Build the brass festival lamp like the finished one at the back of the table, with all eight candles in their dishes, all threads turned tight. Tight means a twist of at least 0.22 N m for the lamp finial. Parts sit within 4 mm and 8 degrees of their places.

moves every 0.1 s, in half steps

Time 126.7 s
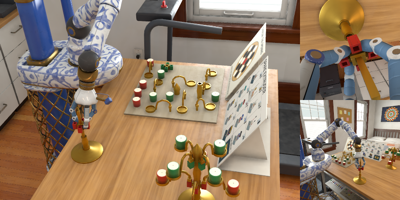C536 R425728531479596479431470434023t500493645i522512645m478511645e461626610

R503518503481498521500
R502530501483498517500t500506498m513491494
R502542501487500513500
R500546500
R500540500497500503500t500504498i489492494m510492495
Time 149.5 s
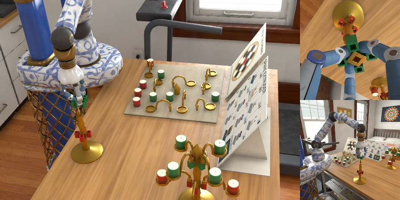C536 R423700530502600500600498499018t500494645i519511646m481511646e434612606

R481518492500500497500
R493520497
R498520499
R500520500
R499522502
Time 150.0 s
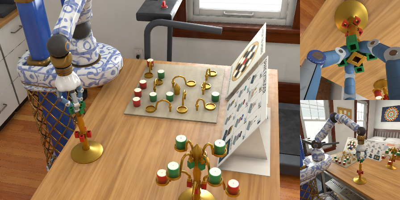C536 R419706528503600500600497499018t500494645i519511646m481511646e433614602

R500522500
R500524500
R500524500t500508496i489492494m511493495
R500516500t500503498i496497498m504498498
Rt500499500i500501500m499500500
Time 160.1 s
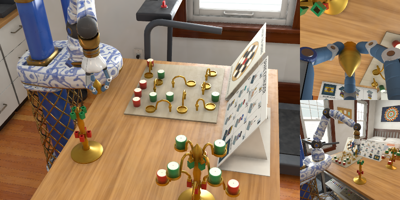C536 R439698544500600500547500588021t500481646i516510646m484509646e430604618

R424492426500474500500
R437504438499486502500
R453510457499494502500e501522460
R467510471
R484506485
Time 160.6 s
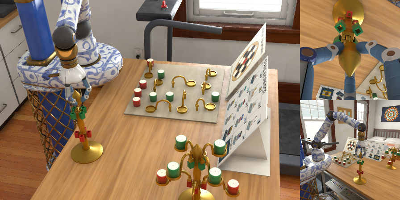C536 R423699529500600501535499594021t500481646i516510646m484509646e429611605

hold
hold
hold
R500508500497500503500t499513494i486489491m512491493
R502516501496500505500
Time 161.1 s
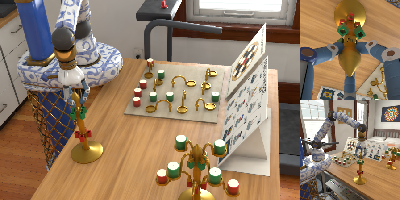C536 R423700528499600500535500594021t500481646i516510646m484509646e429611605

R502516501
R500514500499500502500
R500514500
R502514501
hold
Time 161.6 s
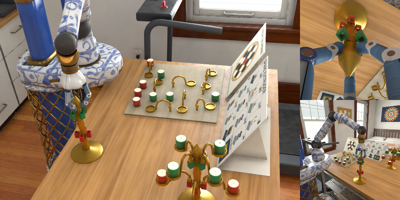C536 R423704528498600499535502594021t500481646i516510646m484509646e430612604

hold
hold
R500500500498544499500
R500500500498588499500
R500498500497608500500e531512500
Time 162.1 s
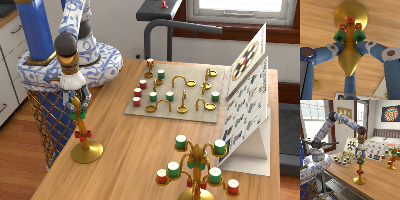C536 R423705528498600499562502579021t500481646i517509646m485509646e432612604

R500498500497610500500
R502498501496610499500
R500498500497610497500
R500498500497610497500e534516496
R500498500498608499500
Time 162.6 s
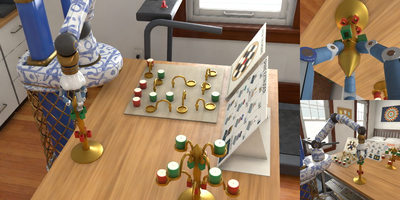C536 R423705528498600499600502499021t500481646i517509646m485509646e440616604

R500498503497608500500t499514493i486491492m511491494
R500500503496610499500
R502498501496610499500e532522498
R502498501497610497500
R502498501497608497500t499514494i487490493m513490493
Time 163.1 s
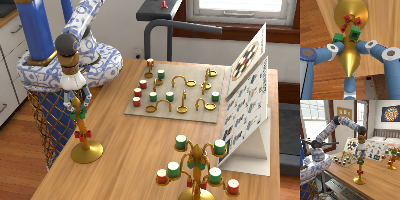C536 R423705528497600499553500415021t500481646i516509646m484509646e448621604

R502498501497608497500e533528494
R502498501498610499500
R502500501497610500500t499514493m513490492
R502500501496608499500
R502498501496608499500e529532495
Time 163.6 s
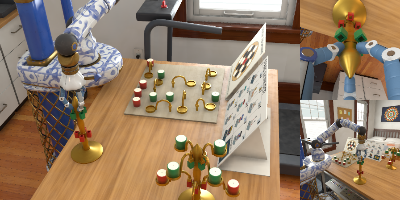C536 R422705528497600499458498409021t500482646i516510646m484509646e456628602

R502498501497610497500
R502498501497610497500
R502498501497610497500e525534492
R502498501497610500500
R503498500497608500500
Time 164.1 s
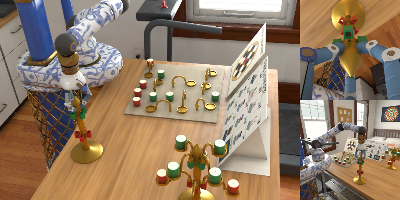C536 R422705528498600499401498488021t500482646i517510646m484510646e463637600

R502498501496608499500
R502498501497610497500e516532493
R500498500497610497500
R500498500497610497500
R500500500496610499500t499510495i489493494m509491495e512532492
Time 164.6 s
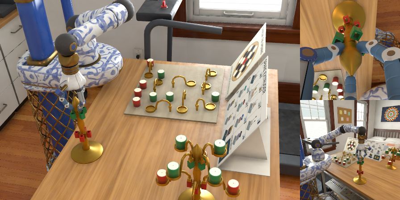C536 R423705528498600499444500583021t500482646i518510647m485510646e467644598

R500500500496610499500t500503498i496498498m503497498
R502500501498602499500t500499500i500501500m499500500
R500500500498566499500i501501500m498501500e503518493
R500500500500522500500t500499500m497501500
R500500500502464501500t500498500i502501500m497501500
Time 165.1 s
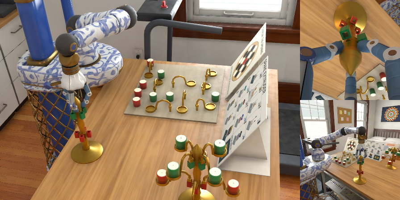C536 R423705528497600499509502600026t500480646i519511647m484512646e469650597

R499500502503416500500t500495500i504503500m495502500e493478505
R499498502503396500500t500495500i504503500m495502501
R500498500503392503500e491472508
R500498500503392503500i501500499
R500500500503392503500m498500500e488472508
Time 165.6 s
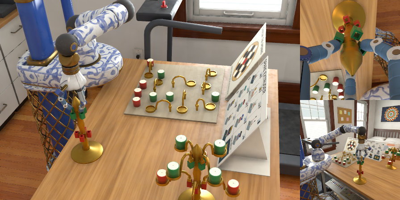C536 R423705528497600499429499570036t500474646i523514647m478514647e466643599

R498498499503392500500
R500498500503392500500i500500501e484470507
R500498500503392503500i500500501
R500500500503392503500t500499500
R500498500504392501500e481470508
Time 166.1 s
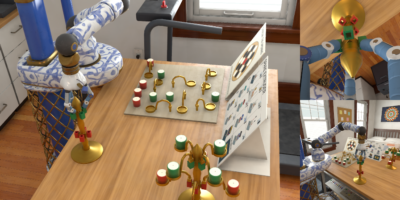C536 R423705528497600499401497489037t500474646i523513647m477513647e462635601

R499498502503392500500
R500500500502392501500
R500500500503392503500e477472507
R500498500503392503500
R501498498504392501500e473474504
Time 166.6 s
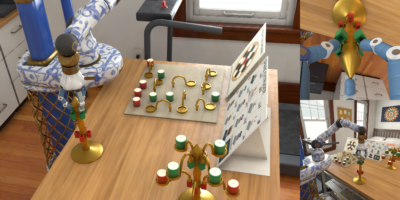C536 R423705528497600499464498407037t500473646i523513647m477513647e455627603

R500498500504392501500
R500500500504392501500
R500500500503394500500e472476506
R499498502502394501500
R500498500503392503500
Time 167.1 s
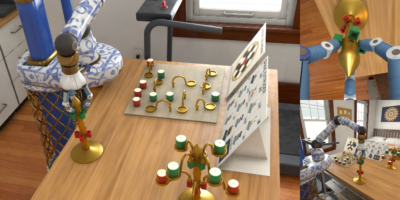C536 R423705528498600499550500413037t500473646i523513647m477513647e447620604

R500498500503392503500
R500500500504392501500e472482503
R502500501504392501500
R500498500502392501500
R500498500502392501500
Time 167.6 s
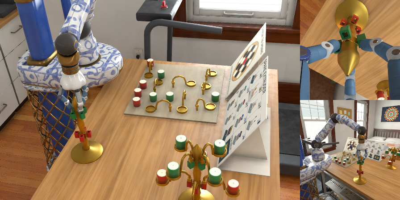C536 R423705528497600499600503505037t500473646i523513647m477513647e439615604

R500500500504392501500e476490501
R500500500504392501500t500502500i497499500m502499500
R500500500503394503500t500504500i495497500m504497500
R500498500502400501500
R500498500502438501500t500504500i495497499m504497500
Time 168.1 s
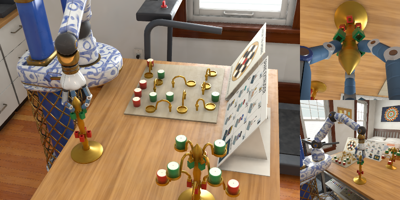C536 R423705528497600499552503585030t500477646i519511647m480511647e431612604

Rt500504501i495497500m504498500
Rt500504501i499500500m505498500
Rt500499500m505498500
Rt500502499i497498499m501499500
Rt500507497i490494496m506496497
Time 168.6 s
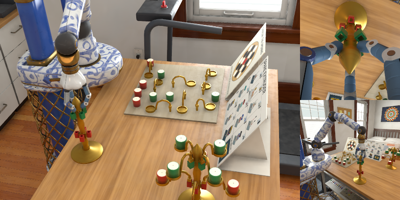C536 R423704528497600499544503590025t500479647i518510647m484509647e431612605

R500500500500508500500t500510496i487493494m509495495
R500500500498546499500t500510496i487493494m511494494
R502500501497586497500t500510496i486493493e526508500
R502500501497604497500t500511496i485492493m512492494
R502500501497608497500t500512495i484492492m513491492
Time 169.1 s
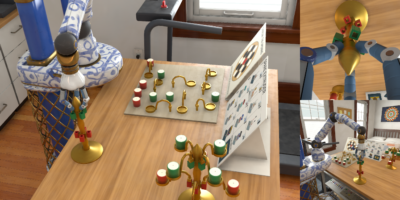C536 R423705528498600499588503548022t500480647i517508647m484509647e435613605

R500498500497610497500t500514494i483492491m515491491
R500498500497610500500i482492491e534516499
R502498501497610500500m516491491
R502498501497610497500i483491491
R502498501497608497500e532520498
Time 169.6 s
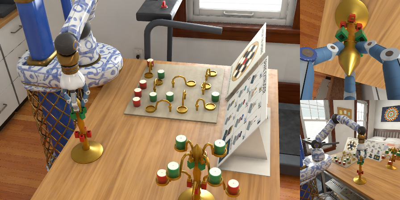C536 R423705528498600499592502460021t500481647i516509647m484509647e442617604

R502498501496608499500
R502498501496610499500
R500498500497610497500
R502498501498610499500e533528494
R502498501497608500500
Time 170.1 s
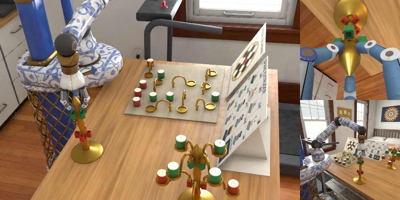C536 R423705528497600499506500400021t500482646i516509647m484509647e451623603

R502498501496608499500
R502498501496610499500e532530495
R500498500496610499500t500512495m517489490
R502498501496610499500
R502498501497610497500e526532493
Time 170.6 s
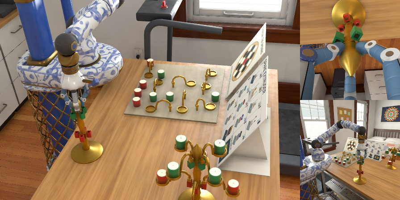C536 R423705528498600499419497442021t500482646i516510647m484510647e459630602

R502498501497608497500
R502498501497608500500
R502498501497610500500e521534494
R502498501497610500500t500511495i482490490m517488489
R502498501496610499500e518534491
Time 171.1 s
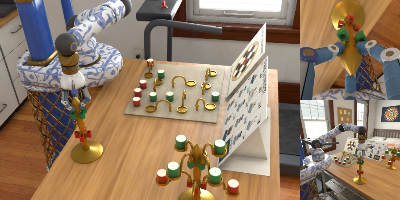C536 R423705528497600499407498537021t500482646i517510647m485510647e464639600

R500498503497610497500
R500498503497610497500e512530492
R502498501498608499500
R502496501497608500500t500508496i485494493m512490493e512530492
R502498501497610497500t500503499i495498498m504497498
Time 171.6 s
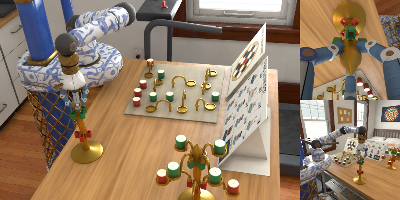C536 R423705528497600499481501598022t500481646i517509647m485510646e468647597

R502498501497604497500t500499500i500501500m499500500e506526492
R502498501498568499500i500501500m498501500
R502498501500520500500t500499500i500502500m498501500
R499498502502462501500t500499499i500502499m497501500
R499500502504418501500t500495499i503504499m495503500e493480505
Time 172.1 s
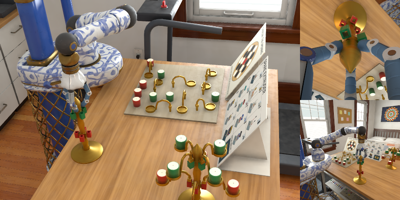C536 R423705528497600498509502600027t500478647i520511648m483511646e469650597

R500500500504396501500t500494499i505504499m495502500
R498498499502392501500i503502499m496501500e492474507
R499498502502392501500t500498500m497500500
R500500500503392503500
R500500500504392501500e487472507
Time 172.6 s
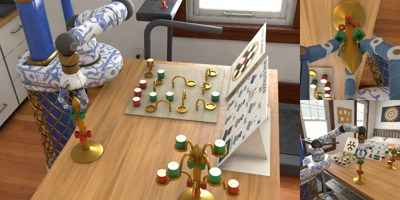C536 R423705528497600499423499564037t500473646i523513646m477513646e466642599

R499500502504392501500
R500500500503392503500
R500498500502392501500e484470507
R500498500503392500500
R500500500504392501500
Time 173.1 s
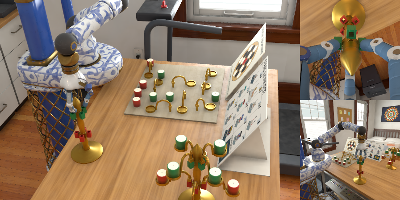C536 R423705528498600499408498461038t500473646i523513646m477513646e461634601

R500500500503392503500e478470508
R500500500503392503500
R500500500503392503500e477472507
R500498500503392500500
R499498502503392500500e472472506
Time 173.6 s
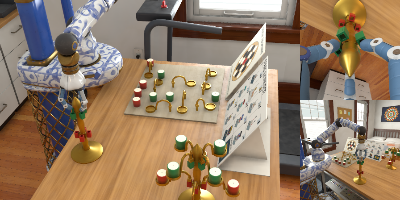C536 R423705528498600499483498401038t500473646i523513646m477513646e455626603

R499498502503392503500
R500500500503392503500
R501500498504392501500
R500500500504394501500e470478502
R500498500503394503500
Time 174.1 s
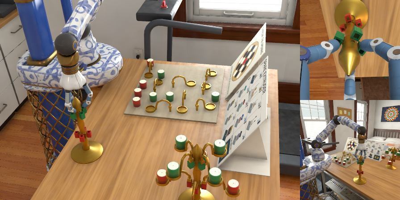C536 R423705528497600499573501431038t500473646i523513646m477513646e446619604

R502500501502392501500
R500500500503392500500e470484502
R498498499504392501500
R500500500503392503500
R500498500502392501500
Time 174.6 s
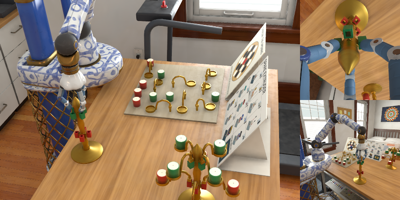C536 R423705528497600499599503514038t500473646i523513646m477513646e438615604

R499500502502392501500t500502500i498499500m502499500e476488501
R500500500503392503500t500504500i496498500m504498500
R500500500503400503500
R500498500503440500500t500504500i496498500m504498500
Rt500504500i496498500m504498500
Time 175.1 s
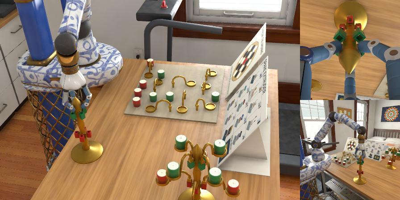C536 R423705529498600499553502585028t500478646i519511646m481511647e432612604

Rt500504500i496498500m504498500
Rt500499500i496498500m504497500
Rt500501500i499499500m501499500
Rt500506498i494496497m507496497
R500500500500508500500t500511496i489493494m512494494
R500500500497544500500
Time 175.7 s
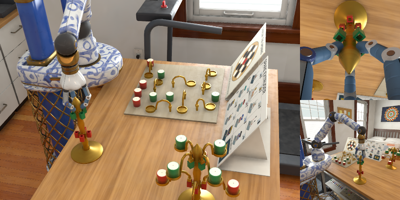C536 R423705528498600499559502581022t500480646i517509646m485509646e432612604

R500500500497584500500
R499500502497604497500t500508496i489495494m509493494e530512501
R499500502497608497500t500510496i487494494m511492494
R500498503498610499500t500511496i486493493m513491493
R502498501498610499500t500512495i485492492m515491492
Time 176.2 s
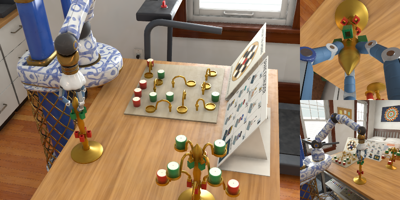C536 R423705528498600499600502499022t500480646i516509646m484509646e439615604

R502498501497608500500
R500498503496608499500e535518498
R500498503497608497500t500512494
R502498501497610497500
R502498501497610497500
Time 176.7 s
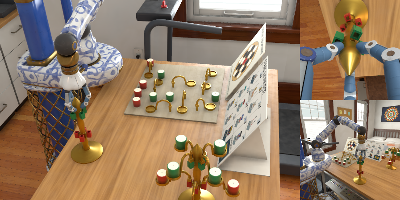C536 R422705528497600499553500415021t500481646i516510646m484509646e447620604

R503498503497608497500e535526498
R503498503498608499500
R503498503498608499500
R502498501496610499500t500511495i486490492m516491490e529528495
R502498501496610499500
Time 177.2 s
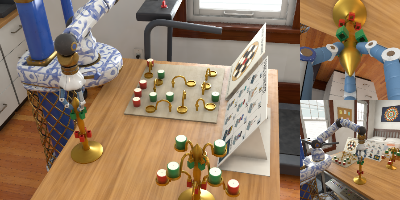C536 R422705528497600499457498410021t500481645i516510646m484509646e455627602

R504498501496608499500e528532494
R503498500497608497500
R503498500497608497500e525534492
R503498500496608499500
R503498500496610499500
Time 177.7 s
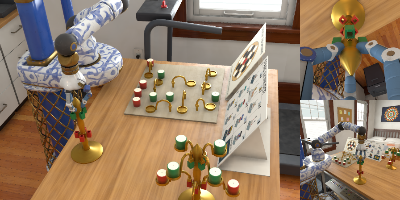C536 R422705529497600499401497486021t500482645i516510646m485510646e462635601

R503498500496610499500e519532492
R503496500497608497500
R503496500497608497500e516534490
R501498498496610499500
R501498498497610500500
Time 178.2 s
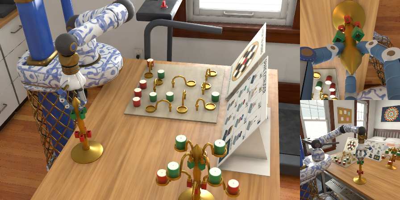C536 R423705528497600498435499576021t500482645i517510646m486510646e467644599

R500496500498610499500e508528491
R500496500497608497500t500507497i487493494m510492494
R500496500496608499500t500503499i495498498m503497498e509528492
R500496500496602499500t500500499i500501500m499500500
R500498500498568499500t500500499i501501500m499501500
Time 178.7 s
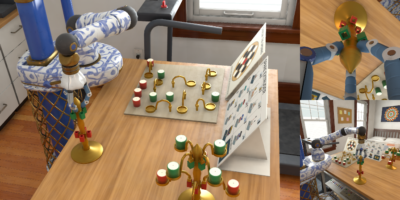C536 R423705528497600498523502597025t500480646i519510647m485511646e469651597

R500498500500522500500t500499500i501501500m499501500
R499498502502462501500t500499500i501502500m498502500e497496500
R499498502504416501500t500497500i503503500m496502500
R500500500504396501500t500496499i503502499e492476507
R500500500502392501500
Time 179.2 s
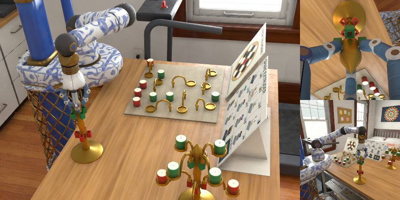C536 R423705528497600499479500598032t500476646i522513647m481513646e468648597

R500500500502392501500t500498500m497501500e492472509
R499498502503392503500t500499501
R500500500504392501500m497500500e489474507
R500500500504392501500t500499501m498500501
R500500500503392503500
